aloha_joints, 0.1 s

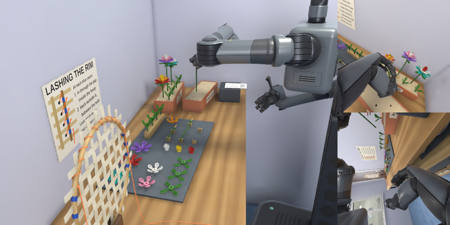R joints -43 15 -10 111 -75 82 -160, 217 -56 941, -34 83 44, 64 55 -53, 50, tips 17 13 124, 27 79 125, 6 80 125, -16 80 121. L joints 81 40 -69 111 -150 93 -19, 577 -46 1086, 64 -51 -58, -57 -82 8, 0, tips 17 -37 107, 24 -50 110, 6 -45 64, -14 -43 56. Torso joints 682. Base. Camera -26 1328 1491, 45 -79 -41, -88 -47 -5
[1.415, 0.706, -1.209, 1.942, -2.615, 1.622, -0.338, 0.00, 0.017, -0.037, 0.107, 0.024, -0.050, 0.110, 0.006, -0.045, 0.064, -0.014, -0.043, 0.056, -0.757, 0.269, -0.178, 1.938, -1.313, 1.439, -2.795, 0.52, 0.017, 0.013, 0.124, 0.027, 0.079, 0.125, 0.006, 0.080, 0.125, -0.016, 0.080, 0.121, 0.682, 0.000, 0.000, 0.000]

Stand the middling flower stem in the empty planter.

[1.561, 0.556, -1.317, 1.793, -2.631, 1.583, -0.118, 0.00, 0.019, -0.044, 0.104, 0.023, -0.043, 0.104, 0.006, -0.045, 0.064, -0.013, -0.042, 0.056, -0.758, 0.268, -0.176, 1.940, -1.314, 1.441, -2.793, 0.52, 0.017, 0.013, 0.124, 0.027, 0.079, 0.125, 0.006, 0.081, 0.125, -0.016, 0.080, 0.121, 0.681, 0.000, 0.000, 0.000]
